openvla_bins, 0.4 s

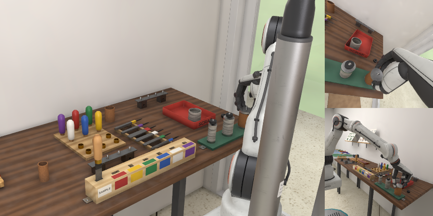R 349 4 1555, -6 90 42, -45 -40 80, 44, tips 21 32 177, 34 99 178, 9 97 178, -14 61 79, -31 59 72. Base. Camera 1512, 4 -91 -40

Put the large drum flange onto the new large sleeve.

128 129 128 128 128 128 88 127 112 131 129 137 130 128 136 130 128 128 128 128 128 128 128 128 128
